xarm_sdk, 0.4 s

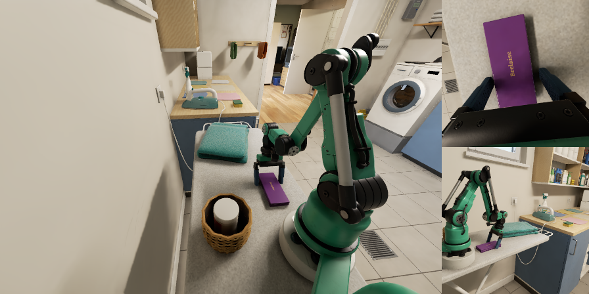R 167 -125 896, -26 26 -93, 70 71 0, 76. Camera 56 271 1288, 53 -64 -56, -77 -63 0
arm.set_servo_cartesian([166.7, -124.6, 895.7, 179.8, -21.7, 135.5])
arm.set_gripper_position(845)

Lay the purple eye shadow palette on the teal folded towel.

arm.set_servo_cartesian([166.7, -124.6, 896.0, 179.9, -21.7, 135.5])
arm.set_gripper_position(554)
